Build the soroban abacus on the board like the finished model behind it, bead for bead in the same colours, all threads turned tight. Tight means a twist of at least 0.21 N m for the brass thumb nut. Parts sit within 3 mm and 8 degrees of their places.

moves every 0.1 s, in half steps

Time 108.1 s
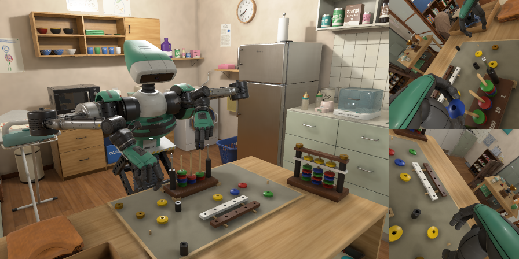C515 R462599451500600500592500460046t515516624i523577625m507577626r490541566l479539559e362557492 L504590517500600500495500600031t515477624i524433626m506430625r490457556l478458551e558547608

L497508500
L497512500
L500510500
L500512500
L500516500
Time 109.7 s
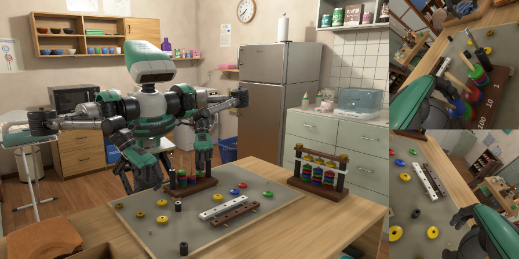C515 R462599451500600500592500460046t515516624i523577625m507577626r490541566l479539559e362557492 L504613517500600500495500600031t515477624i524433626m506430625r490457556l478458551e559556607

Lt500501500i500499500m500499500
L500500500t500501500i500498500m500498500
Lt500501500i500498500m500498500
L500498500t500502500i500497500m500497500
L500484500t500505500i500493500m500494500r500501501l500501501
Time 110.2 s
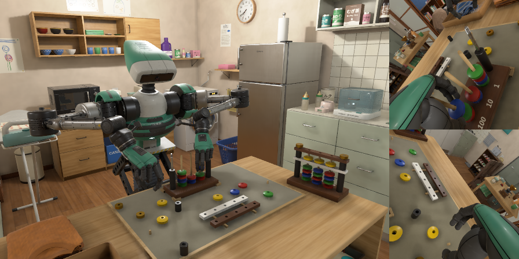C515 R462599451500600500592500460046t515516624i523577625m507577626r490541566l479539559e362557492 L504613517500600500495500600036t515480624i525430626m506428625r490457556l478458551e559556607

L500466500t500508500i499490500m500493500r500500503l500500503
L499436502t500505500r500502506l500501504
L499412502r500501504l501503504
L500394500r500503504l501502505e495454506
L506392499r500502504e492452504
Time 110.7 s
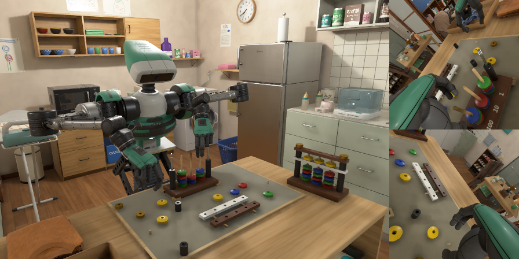C515 R462599451500600500592500460046t515516624i523577625m507577626r490541566l479539559e362557492 L504594517500600500495500600050t515486624i524421626m507421625r490460562l478461557e558550608

L524412491
L549440481l500500502
L577474470500498500500r500499501
L594500463r500499501
L601524460500498500500
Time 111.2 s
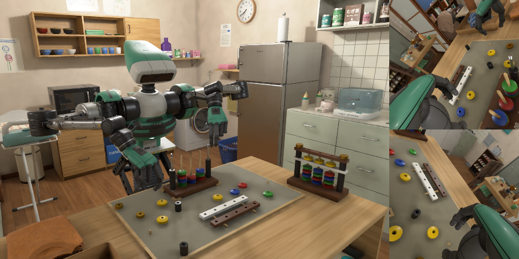C515 R463599452500600500592500460046t515516624i523577625m507577626r490541566l479539559e362557492 L520584510500600500494500600051t515486624i524421626m507421625r490460565l478461560e558547610

L601534460500498500500l501500500e505522504
L597544462e503518500
L594550463498496499500
L593556464
L590558465
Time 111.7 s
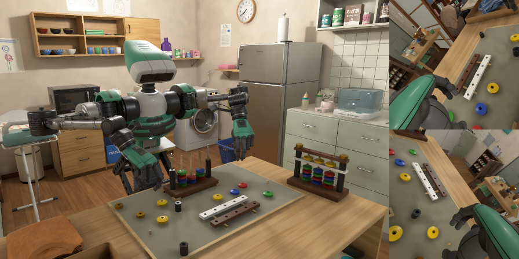C515 R462599452500600500592500460046t515516624i523577625m507577626r490541566l479539559e362557492 L544596501500600500492500600050t515486624i524420626m507421625r490460566l479461560e559553609

L590560465498498499500
L589560464
L588562465
L582562466498498499500e491524461
L565570473
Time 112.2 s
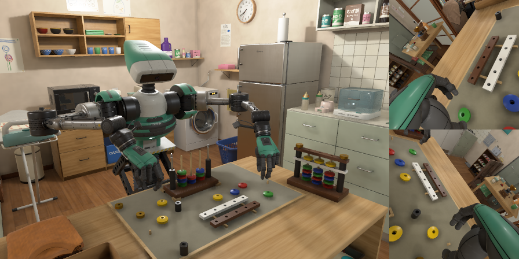C515 R463599451500600500592500460046t515516624i523577625m507577626r490541566l479539559e362557492 L566611492500600500491500600050t515486624i524420626m507421625r490460566l479461560e558560601

L544574480498498499500
L522566491500498500500
L507546498
L500524500
hold
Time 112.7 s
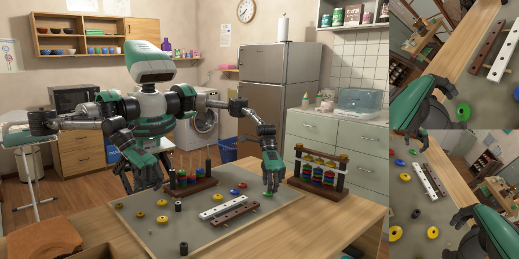C515 R463599451500600500592500460046t515516624i523577625m507577626r490541566l479539559e362557492 L570624490500600500490500600050t515486624i524420626m507421625r490460566l479461560e556566597

hold
hold
L500514503t500495500i500505500m500505500
L502530504
L502538504t500495500i500505500m500505500
L499530502t500496500i500506500m500505500
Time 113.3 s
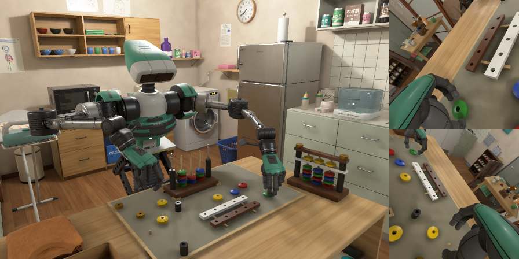C515 R462599451500600500592500460046t515516624i523577625m507577626r490541566l479539559e362557492 L570628491500600500490500600042t515482624i524425626m506426625r490460566l479461560e556568597

L499516502t500496500i500506500m500505500
Lt500496500i500506500m500505500
Lt500496500i500506500m500505500
Lt500501500i500507500m500499500
L500500500t500496499i500503499m500501499
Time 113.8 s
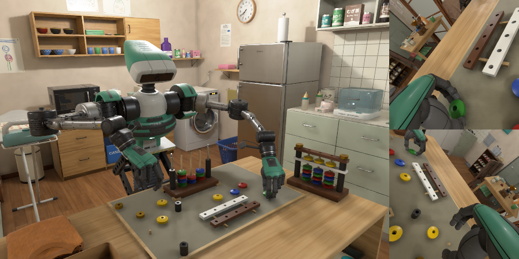C515 R462599451500600500592500460046t515516624i523577625m507577626r490541566l479539559e362557492 L570631491500600500490500600034t515480625i524432626m506431626r490460566l479461560e556569597

L500498500t501489498i499504499m500503499r500500498l500500498
L500482500t501484497i499504498m500506498r500500497
L493462502t501488498i499504499m500504499l501500497e505478506
L468448509i499506498m500506498r500500497e509468519
L438444517500502500500r500500497l501499497
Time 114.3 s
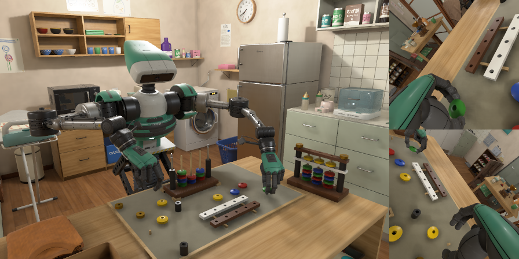C515 R463600451500600500592500460046t515516624i523577625m507577626r490541566l479539559e362557492 L568625491500600500490500599032t515478624i524432626m507430625r490460563l479461557e557566599

L413440520t501488498
L402440525500502500500t501487497i499507498m499506498r500500497l500500498
L397440526t501485497i499508498m499507498l500500498
L395440527500502500500r500499497l500500498
L394440526l500499498e500464507
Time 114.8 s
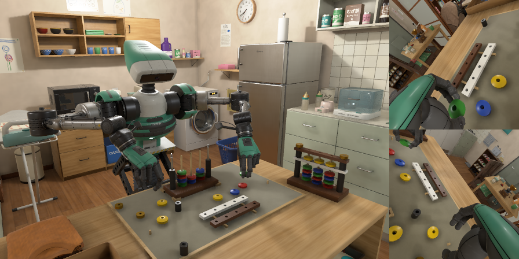C515 R462600451500600500592500460046t515516624i523577625m507577626r490541566l479539559e362557492 L545610497500600499491501600031t515478624i524433625m506431625r490460559l479460553e559559606

L394442526502504501500l500499498
L394442526
L394442526502504501500r499499499l500499499
L395440525
L397442526
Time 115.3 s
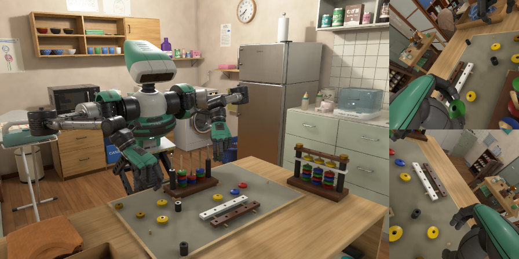C515 R463600451500600500592500460046t515516624i523577625m507577626r490541566l479539559e362557492 L518596504500600499494501600031t515478624i524433625m506431625r490458557l478459551e558551604

L398442527500502500500r500498499e486462472
L402446525e484460471
L417466521e483466470
L437486515502502501500e488482476
L466512510
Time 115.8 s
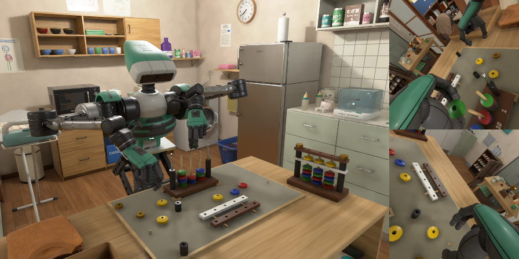C515 R462600451500600500592500460046t515516624i523577625m507577626r490541566l479539559e362557492 L497586510500600499495501600031t515478624i524433625m506431625r490457556l478459551e554543597

L486524505
L499524502
hold
hold
hold
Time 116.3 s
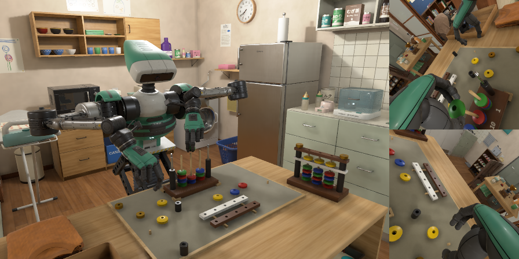C515 R463600451500600500592500460046t515516624i523577625m507577626r490541566l479539559e362556492 L495589510500600500495500600031t515478624i524433625m506431625r490457556l478459551e554545597

L498504499
L500508497
L500510497
L500510500
L499512502
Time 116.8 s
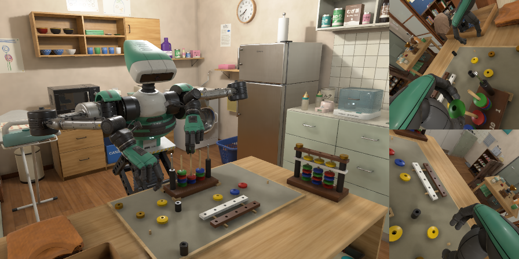C515 R462600451500600500592500460046t515516624i523577625m507577626r490541566l479539559e362556492 L495592510500600500495500600031t515478624i524433625m506431625r490457556l478459551e554546596

L499518502
L500532500
L500552500
L500572500e502526494
L500582500
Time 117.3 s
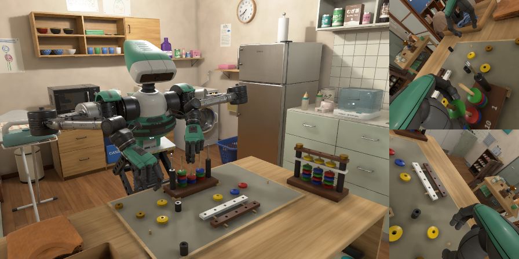C515 R462600451500600500592500460046t515516624i523577625m507577626r490541566l479539559e362556492 L495604510500600500495500600031t515478624i524433625m506431625r490457556l478459551e555550595

L500568500
L500548500
L500524500
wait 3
L500500500t500492498i499504499m500504499
L500502500t501500500i500501500m500501500
